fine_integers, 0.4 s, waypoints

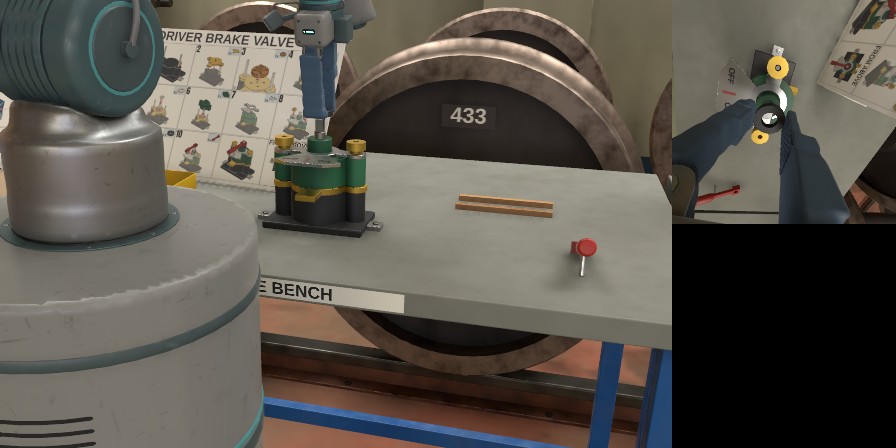R 481 -210 1038, 12 -3 -99, 96 -23 13, 36. Camera -670 -273 1251, 94 3 -33, 4 -100 1
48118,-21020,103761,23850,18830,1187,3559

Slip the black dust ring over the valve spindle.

47842,-20906,102974,23847,18826,1174,2979
